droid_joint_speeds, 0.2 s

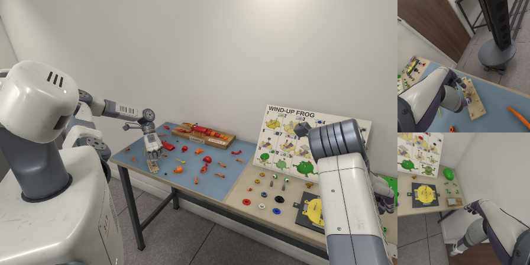R joints 94 31 -67 91 -118 94 -128, 633 -129 289, 0 0 -100, 100 0 0, 96, tips 15 -12 123, 21 106 124, 4 106 125, -13 107 122, -28 104 102. L joints 52 108 -83 88 140 -76 -120, 255 572 29, 0 0 -100, -11 99 0, 14, tips 15 -26 124, 16 -67 126, 6 -44 74, -10 -40 66, -21 -39 60. Torso joints 602. Base. Camera 228 -386 685, 24 85 -48, 96 -29 -3

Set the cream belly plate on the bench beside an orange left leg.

[0.00, 0.00, 0.00, 0.00, 0.00, 0.00, 0.00, 0.00, 0.000, 0.000, 0.000, 0.000, 0.000, 0.000, 0.000, 0.000, 0.000, 0.000, 0.000, 0.000, 0.000, 0.000, 0.000, -0.01, 0.00, -0.05, 0.03, -0.01, 0.09, -0.03, 0.86, 0.000, 0.000, 0.000, 0.000, 0.000, 0.000, 0.000, 0.000, 0.000, 0.000, 0.000, 0.000, 0.000, 0.000, 0.000, 0.000, 0.000, 0.000, 0.00]
